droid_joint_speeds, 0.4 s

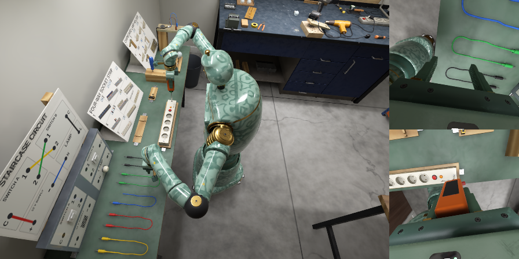R joints 131 50 -98 127 -103 110 33, 395 -191 213, 0 0 -100, 12 -99 0, 42. L joints 119 79 -110 129 122 -103 -7, 394 343 90, 0 0 -100, 100 1 0, 72. Torso joints 231. Base. Camera 219 722 1085, 0 -56 -83, -99 -8 6

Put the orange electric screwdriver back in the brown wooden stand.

[0.03, 0.01, 0.01, -0.02, 0.02, 0.04, -0.04, 0.71, 0.00, 0.00, 0.00, 0.00, 0.00, 0.00, 0.00, 0.35, 0.000, 0.000, 0.000, 0.000]
